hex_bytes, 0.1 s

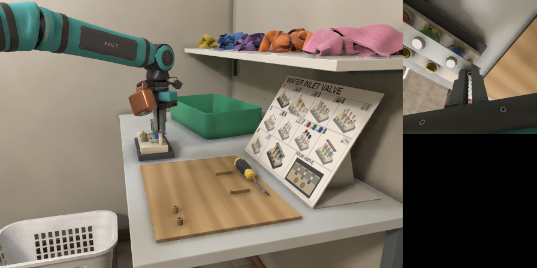R -137 268 996, 0 100 0, 88 0 -47, 7. Camera 376, 0 28 96, 100 1 0

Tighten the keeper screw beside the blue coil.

7FC8077FA8007FC5ACD7A
